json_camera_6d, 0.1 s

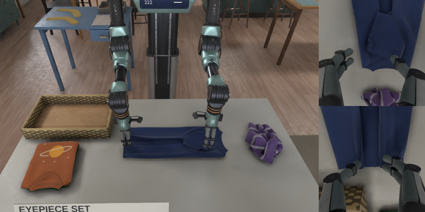R -146 150 1082, 8 75 66, 1 66 -75, 47, tips 0 -33 146, 12 32 147, -12 32 146. L 216 137 1026, -5 79 61, 11 -60 79, 83, tips 0 51 146, 12 -50 147, -12 -50 147. Base. Camera 872, 0 -75 -66
{"right": {"position": [-0.146, 0.150, 1.082], "rotation": [0.996, -0.070, -0.048, 0.010, 0.658, -0.753], "gripper": 0.047, "thumb": [0.000, -0.033, 0.146], "index": [0.012, 0.032, 0.147], "middle": [-0.012, 0.032, 0.146]}, "left": {"position": [0.216, 0.137, 1.026], "rotation": [-0.992, -0.108, 0.060, 0.113, -0.601, 0.791], "gripper": 0.083, "thumb": [0.000, 0.051, 0.146], "index": [0.012, -0.050, 0.147], "middle": [-0.012, -0.050, 0.147]}, "base": [0.000, 0.000, 0.000]}

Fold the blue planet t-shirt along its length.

{"right": {"position": [-0.147, 0.143, 1.077], "rotation": [0.996, -0.070, -0.048, 0.010, 0.658, -0.753], "gripper": 0.047, "thumb": [0.000, -0.033, 0.146], "index": [0.012, 0.032, 0.147], "middle": [-0.012, 0.031, 0.146]}, "left": {"position": [0.217, 0.130, 1.029], "rotation": [-0.971, -0.182, 0.154, 0.234, -0.596, 0.768], "gripper": 0.126, "thumb": [0.000, 0.076, 0.145], "index": [0.012, -0.070, 0.147], "middle": [-0.012, -0.074, 0.146]}, "base": [0.000, 0.000, 0.000]}
